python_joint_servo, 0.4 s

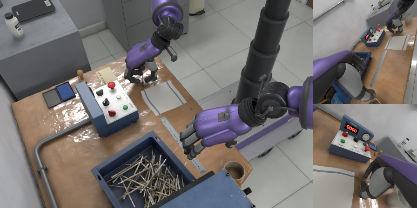R joints 35 26 -72 102 3 -92 94, 652 -170 12, 0 0 -100, 89 -45 0, 6, tips 29 59 196, 32 105 198, 10 76 130, -17 71 115, -37 69 104. L joints 60 67 -88 117 48 -38 30, 631 360 157, 0 0 -100, -82 57 0, 112, tips 26 -13 218, 37 -151 219, 7 -151 219, -22 -152 213, -48 -156 191. Torso joints 639. Camera 1043 774 1129, -27 -55 -79, -87 50 -5
right.servo_j([0.606, 0.458, -1.254, 1.780, 0.050, -1.599, 1.644])
right.gripper.move(0.006)
right.move_thumb(0.029, 0.059, 0.196)
right.move_index(0.032, 0.105, 0.198)
right.move_middle(0.010, 0.076, 0.130)
right.move_ring(-0.017, 0.071, 0.115)
right.move_little(-0.037, 0.069, 0.104)
left.servo_j([1.049, 1.169, -1.538, 2.047, 0.833, -0.667, 0.528])
left.gripper.move(0.112)
left.move_thumb(0.026, -0.013, 0.218)
left.move_index(0.037, -0.151, 0.219)
left.move_middle(0.007, -0.151, 0.219)
left.move_ring(-0.022, -0.152, 0.213)
left.move_little(-0.048, -0.156, 0.191)
torso.move(0.639)

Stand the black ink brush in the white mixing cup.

right.servo_j([0.603, 0.455, -1.254, 1.770, 0.046, -1.591, 1.645])
right.move_thumb(0.030, 0.059, 0.195)
right.move_ring(-0.017, 0.070, 0.115)
right.move_little(-0.036, 0.069, 0.104)
left.move_ring(-0.022, -0.153, 0.213)
